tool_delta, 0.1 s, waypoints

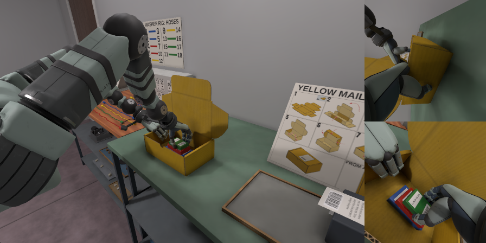R -37 414 704, 0 100 0, 73 0 69, 39, tips 13 13 104, 18 65 105, 3 65 105, -10 65 102. L -121 439 797, 45 88 14, -65 21 73, 3, tips 10 -34 102, 17 -49 105, 3 -50 105, -11 -52 102. Base. Camera 1317, -3 41 91, 100 6 0

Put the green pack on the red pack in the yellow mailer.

R500502502500500501486t500499500i500499500m500499500r500499500 L508507516498502500497t508464475i499523488m501513494r501507498 B500500500
